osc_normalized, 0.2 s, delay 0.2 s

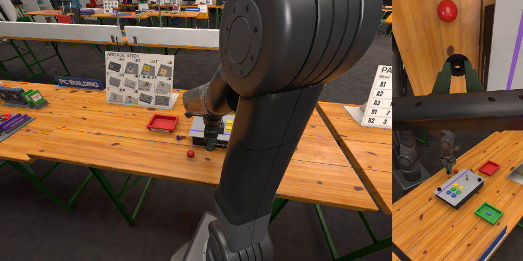R 346 192 74, 0 0 -100, 95 31 0, 21. Base. Camera -95 38 568, 67 33 -67, 45 -90 0

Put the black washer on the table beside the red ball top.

[0.005, -0.001, -0.085, 0.000, 0.000, 0.000, 0.79, 0.000, 0.000, 0.000]
